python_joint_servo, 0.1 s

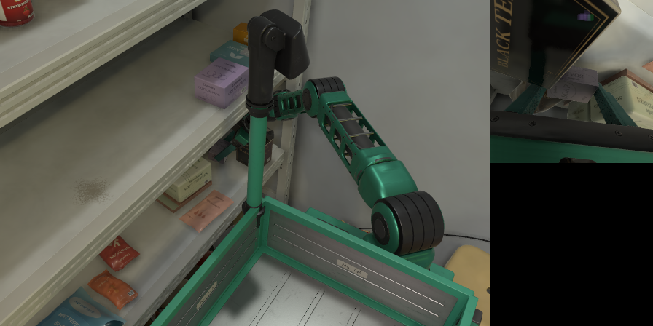R joints -48 82 2 55 -31 19 -43, 665 703 73, -18 58 -79, -95 -30 0, 91. Camera -528 -120 1343, 63 38 -68, 53 -85 2
arm.servo_j([-0.845, 1.429, 0.040, 0.952, -0.533, 0.334, -0.751])
arm.gripper.move(0.091)

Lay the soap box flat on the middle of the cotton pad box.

arm.servo_j([-0.828, 1.388, 0.038, 1.031, -0.579, 0.299, -0.790])
arm.gripper.move(0.086)
